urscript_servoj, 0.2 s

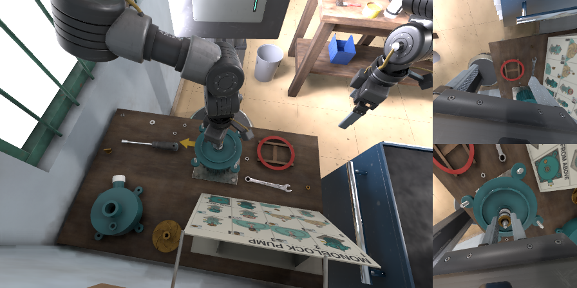R joints 104 1 -112 101 -67 10 -58, 467 -23 174, 0 0 -100, 92 -40 0, 26. L joints 128 50 -120 127 -76 19 43, 424 337 295, 0 0 -100, 87 -50 0, 110. Torso joints 782. Base. Camera 770 -37 758, -45 1 -89, -1 100 1
servoj([1.8069, 0.0259, -1.9530, 1.7567, -1.1624, 0.1665, -1.0108]) # right
rq_move(195) # right
servoj([2.2376, 0.8682, -2.0972, 2.2117, -1.3239, 0.3357, 0.7500]) # left
rq_move(0) # left
set_torso([0.782])
set_base([0.000, 0.000, 0.0000])

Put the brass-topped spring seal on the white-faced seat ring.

servoj([1.8026, 0.0250, -1.9555, 1.7541, -1.1604, 0.1627, -1.0124]) # right
rq_move(254) # right
set_base([0.000, 0.000, -0.0001])
